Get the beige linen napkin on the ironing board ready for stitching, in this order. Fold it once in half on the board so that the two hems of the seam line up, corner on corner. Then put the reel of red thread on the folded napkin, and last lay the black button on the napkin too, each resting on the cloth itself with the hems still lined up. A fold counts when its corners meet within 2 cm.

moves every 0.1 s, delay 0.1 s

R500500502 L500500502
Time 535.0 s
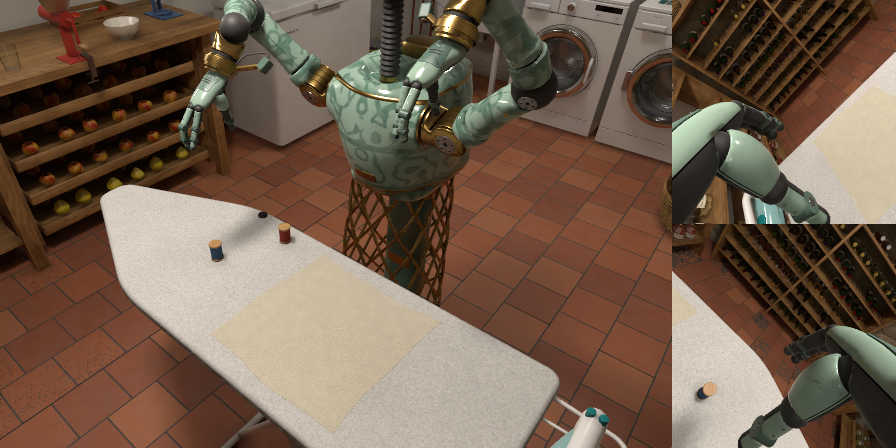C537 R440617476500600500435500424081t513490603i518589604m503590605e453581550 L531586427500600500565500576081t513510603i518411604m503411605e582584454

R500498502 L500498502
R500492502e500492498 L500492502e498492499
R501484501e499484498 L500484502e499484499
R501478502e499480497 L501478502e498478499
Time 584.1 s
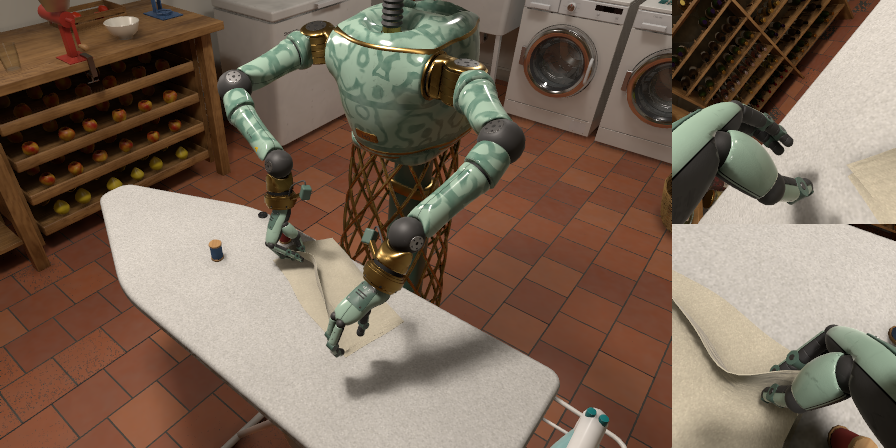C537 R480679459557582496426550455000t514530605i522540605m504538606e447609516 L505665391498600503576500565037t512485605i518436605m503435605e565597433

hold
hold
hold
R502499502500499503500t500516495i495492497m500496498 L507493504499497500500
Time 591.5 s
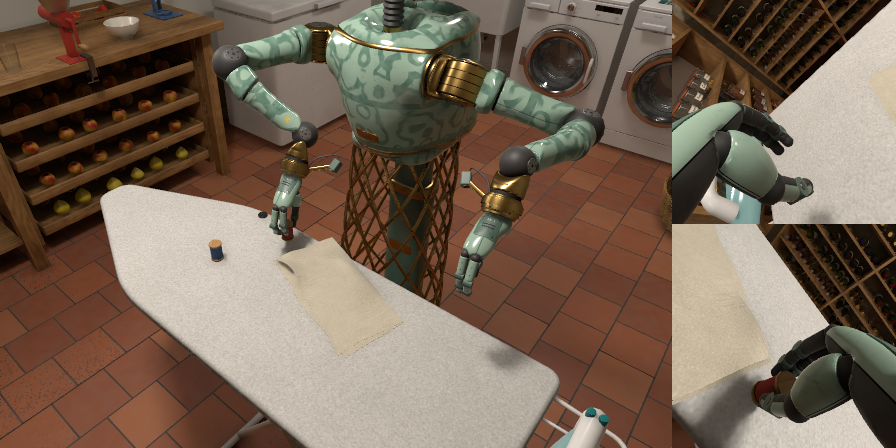C537 R475671473500600500450500414019t513523604i518554605m504557605e446596517 L555647407497600494554507584037t512485605i518436605m503435605e612608464

R522489464500494500500
R522492463499493500500
R522496462499493500500t501511497m500496499
R522499462499494500500t501512496i499494498m500495498
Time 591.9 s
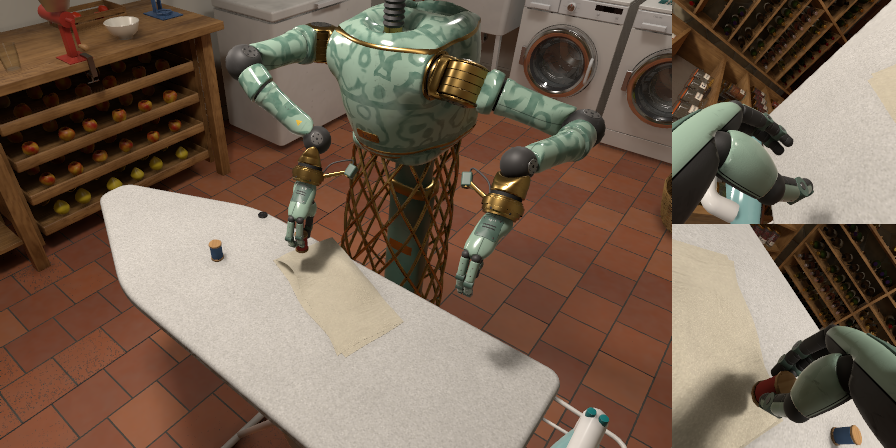C537 R484667456499600500458500409019t513523604i518554605m504557605e455593508 L555647406497600494554507584037t512485605i518436605m503435605e612608464

R522502463499494499500t501513496i499493498
R521506463499493499500
R520510466499493500500t501512497i500493498
R517513471499493500500
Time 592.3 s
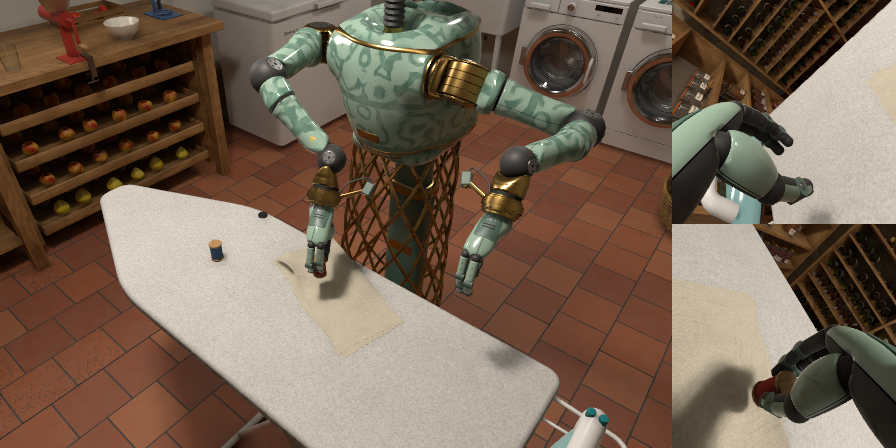C537 R494668439500600500467500405019t513524604i517554605m504557605e467596499 L555647406497600494554507584037t512485605i518436605m503435605e612608464

R512514479499493500500
R507514488499494500500e516523500
R503512496499495500500e509521501
R500509501e506515501
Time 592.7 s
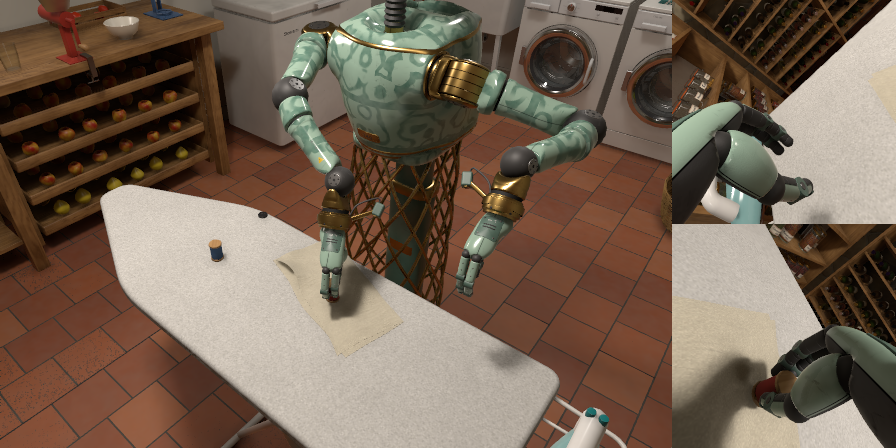C537 R499674430500600500477500403019t513524604i518554605m504557605e477605496 L555647406497600494554507584037t512485605i518436605m503435605e612608464

R499505502e505510501
hold
hold
hold
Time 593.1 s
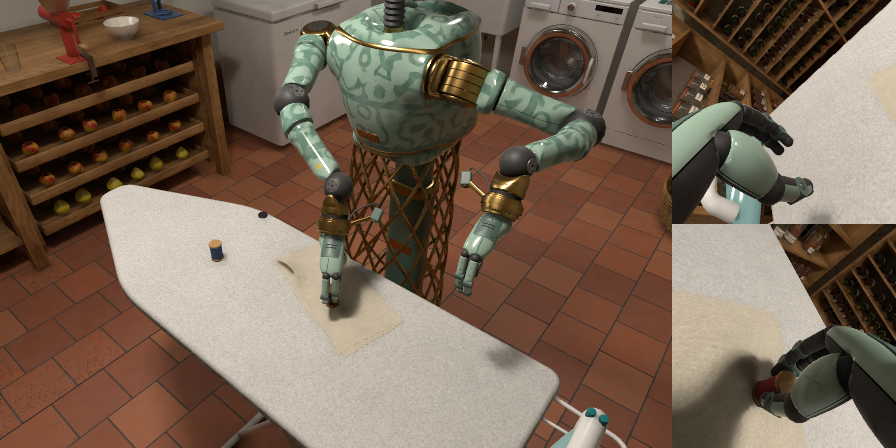C537 R499676429500600500478500402019t513524604i518554605m504557605e478609497 L555647406497600494554507584037t512485605i518436605m503435605e612608464

hold
hold
R500499504
hold
hold
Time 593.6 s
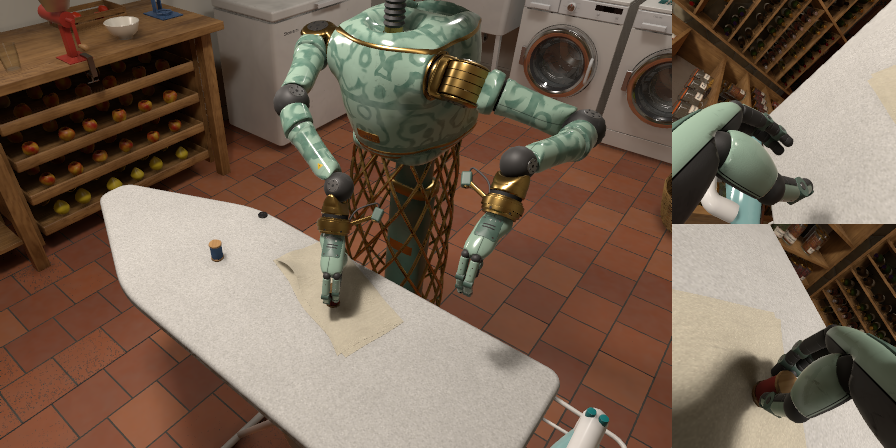C537 R499676429500600500478500402019t513524604i518554605m504557605e478609497 L555647406497600494554507584037t512485605i518436605m503435605e612608464

hold
Rt501506498i500497499m500497499
Rt500499500i500499500m500499500
Rt500499500i500502500m500502500
Rt500498500i500503500m500503500
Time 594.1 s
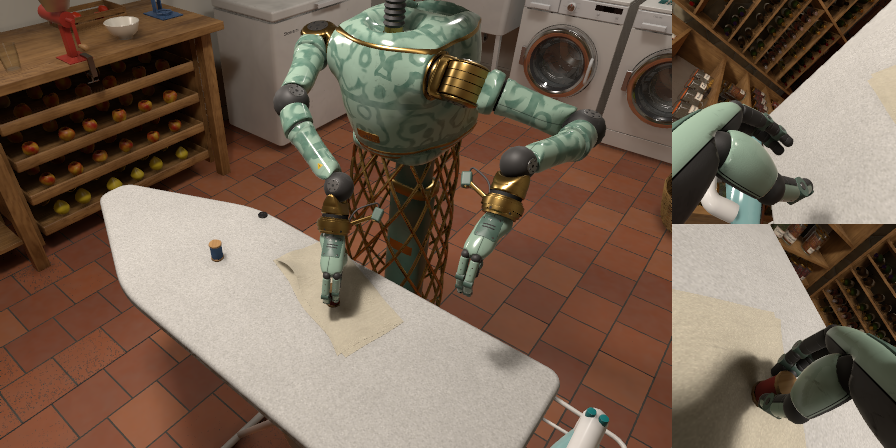C537 R499676429500600500478500402021t513522604i518555605m503557605e478609497 L555647406497600494554507584037t512485605i518436605m503435605e612608464

Rt500497500i500504500m500504500
Rt500492500i500508500m500508500
Rt500492500i500508500m500506500
hold
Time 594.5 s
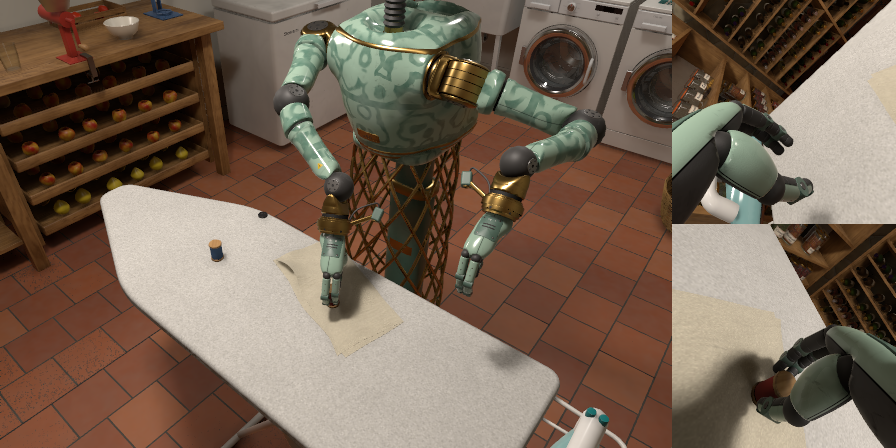C537 R499676429500600500478500402032t513517604i518561605m503564605e478609497 L555647406497600494554507584037t512485605i518436605m503435605e612608464

hold
hold
R499496503t500494500i500506500m500505500
R499489504
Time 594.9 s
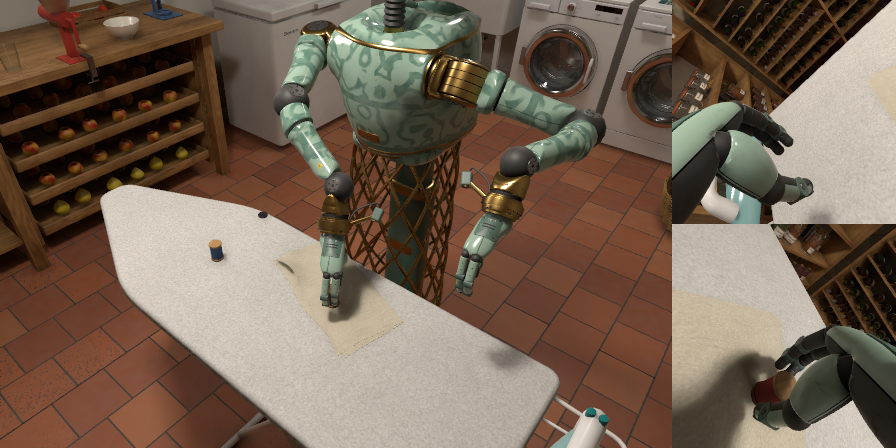C537 R499676429500600500478500402040t513513604i518565605m503566605e478609497 L555647406497600494554507584037t512485605i518436605m503435605e612608464

R500481503
R500474503
R500476503
R500488503
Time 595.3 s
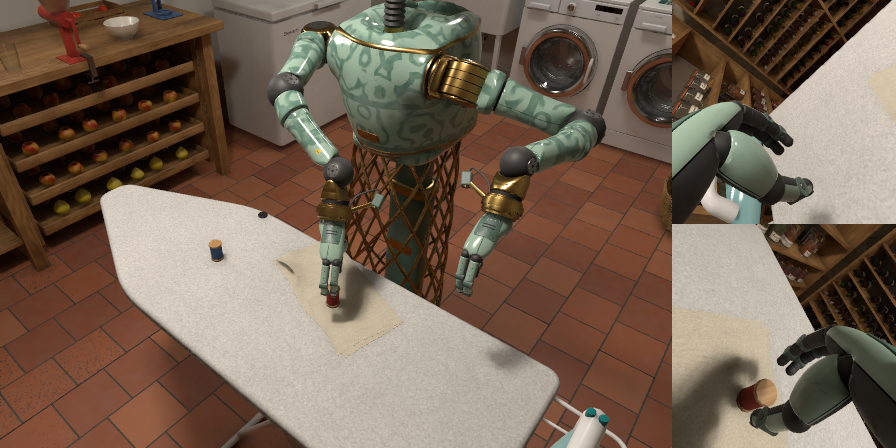C537 R499667429500600499478499402050t513508604i518571605m503570605e475603497 L555647406497600494554507584037t512485605i518436605m503435605e612608464

hold
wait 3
Ri499501500
Rt500496501i498505501m500490496
Rt500489501i497512501m501475484
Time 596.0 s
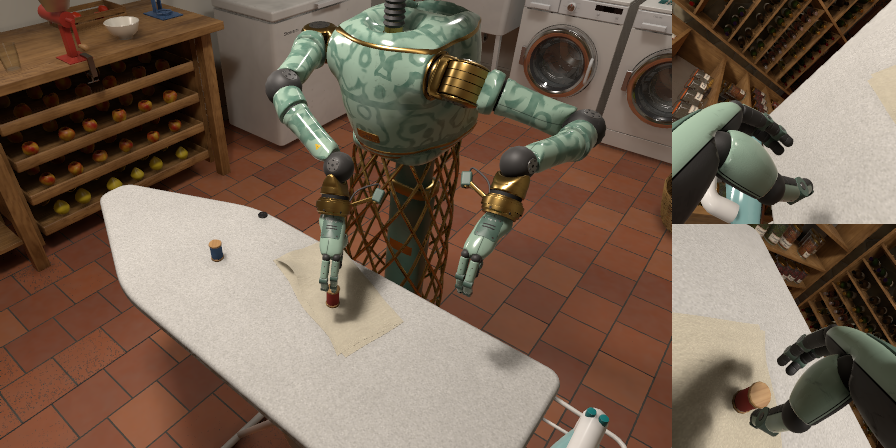C537 R499666430500600500478500402050t513508604i518571605m503570605e475601497 L555647406497600494554507584037t512485605i518436605m503435605e612608464

Rt500485499i496515499m501470468
Rt500486498i496512498m501478466
hold
hold
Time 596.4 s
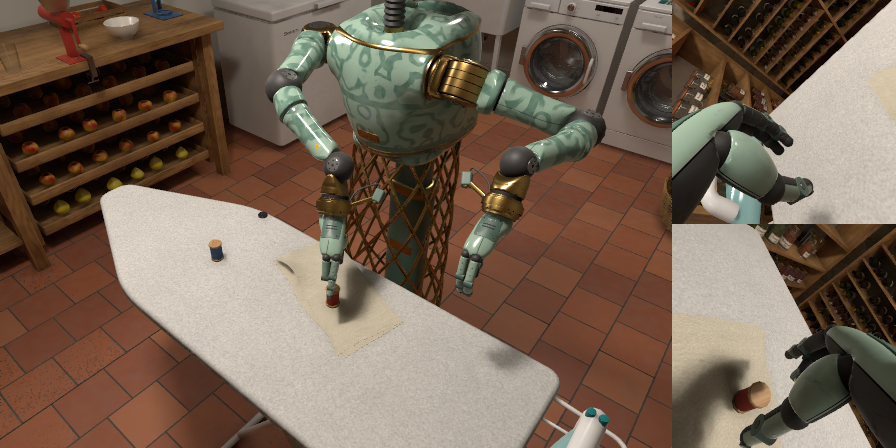C537 R499666430500600500478500402058t513492604i513587605m504538571e475601497 L555647406497600494554507584037t512485605i518436605m503435605e612608464

Rm501499495
Rm500500496
R497498508500497500500t500507501i500493500m500500497
R491494517500492500500t500511498i500488494
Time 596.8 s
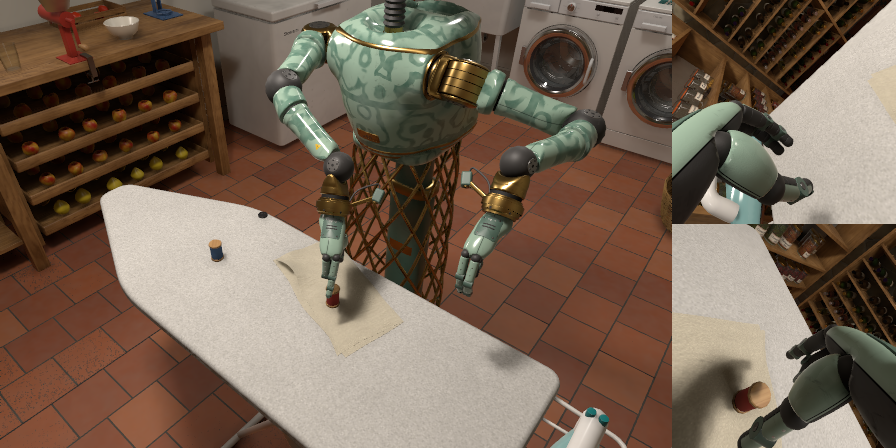C537 R499666430500600500479500402060t513490603i513587604m505536563e475601497 L555647406497600494554507584037t512485605i518436605m503435605e612608464

R482494529500488500500t500513493i500487491e465491514
R476497540500487500500t500513487i500489487
R473499546500487500500t500511489i501490492
R472501548500487500500t500509494i500494497
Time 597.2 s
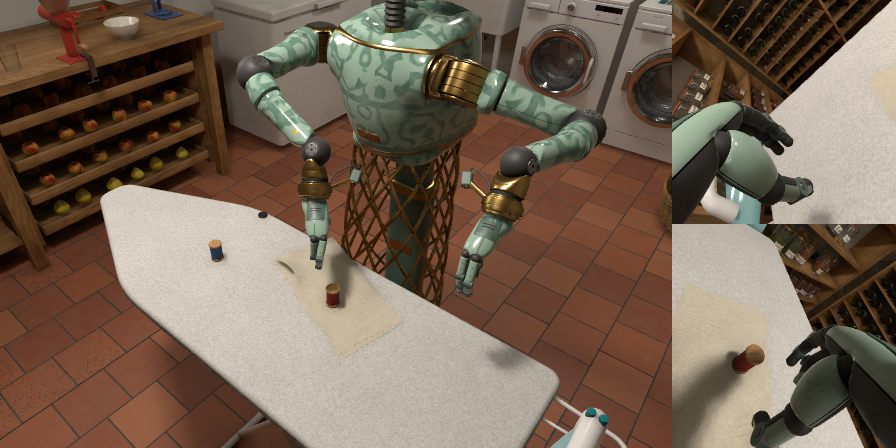C537 R491664443500600499496499400034t513507595i513570594m505536563e460597503 L555647406497600494554507584037t512485605i518436605m503435605e612608464

R473503548501487501500t500501500i500499500m500500499
R473504547501487501500t500500498i500498499m501500500
R473506546501487500500t500502499m501500500
R473507547501487500500t500506498i501495498m500500499
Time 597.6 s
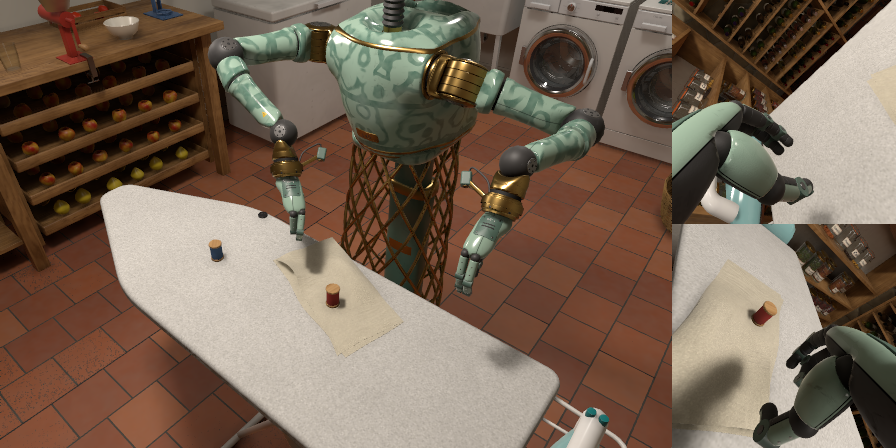C537 R479665463500600499516499401027t513511592i513565592m505536562e444593520 L555647407497600494554507584037t512485605i518436605m503435605e612608464

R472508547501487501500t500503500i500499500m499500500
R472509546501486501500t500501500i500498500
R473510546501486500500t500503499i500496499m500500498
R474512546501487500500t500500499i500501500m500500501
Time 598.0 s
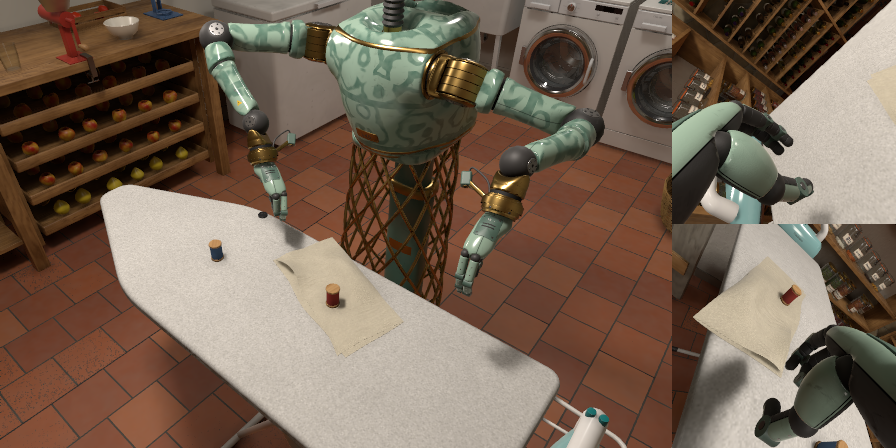C537 R467668483500600499536499407022t513515591i514562591m505536562e436590539 L555647407497600494554507584037t512485605i518436605m503435605e612608464

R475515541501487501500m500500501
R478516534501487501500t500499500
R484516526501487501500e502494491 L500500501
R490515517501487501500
